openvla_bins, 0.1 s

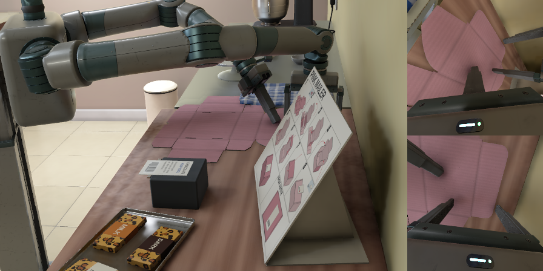R 313 -22 1575, 2 92 39, 98 7 -20, 128. L 222 -51 1676, 45 87 -19, 35 -37 -86, 0. Base. Camera 619, -6 -92 -38

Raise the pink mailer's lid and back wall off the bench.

128 128 128 128 128 128 255 128 128 128 128 128 128 0 128 128 128
